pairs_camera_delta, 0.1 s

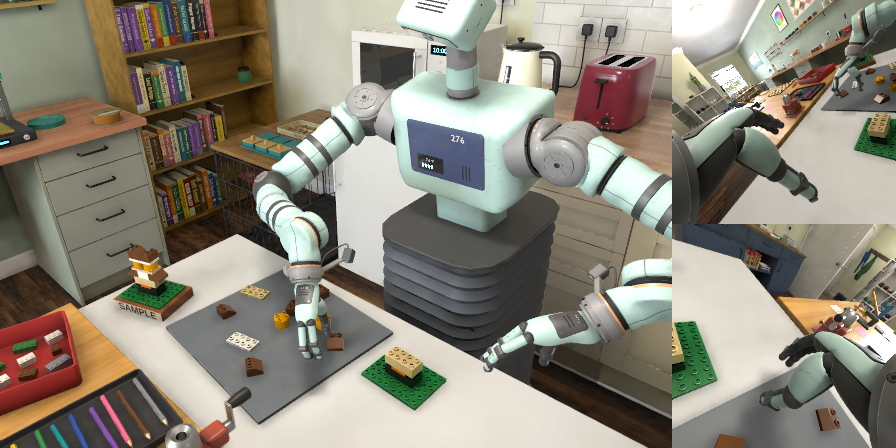R -26 219 976, 28 88 39, -29 47 -84, 50, tips 13 8 104, 18 70 105, 3 71 105. L 256 192 751, -31 72 62, 93 10 35, 81, tips 13 10 103, 18 -89 104, 3 -90 105. Base. Camera 739, -5 -88 -48

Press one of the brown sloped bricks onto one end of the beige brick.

R: position x=-43 y=+3 z=+6 rotation rx=-0.1 ry=-8.6 rz=-3.0 grip=+1 thumb thumb_x=+0 thumb_y=-1 thumb_z=+0 index index_x=+0 index_y=+1 index_z=+0 middle middle_x=+0 middle_y=+0 middle_z=+0 | L: position x=+0 y=+0 z=+0 thumb thumb_x=+0 thumb_y=+0 thumb_z=+0 index index_x=+0 index_y=+0 index_z=+0 middle middle_x=+0 middle_y=+0 middle_z=+0 | base forward=+0 left=+0 turn_left=+0.0
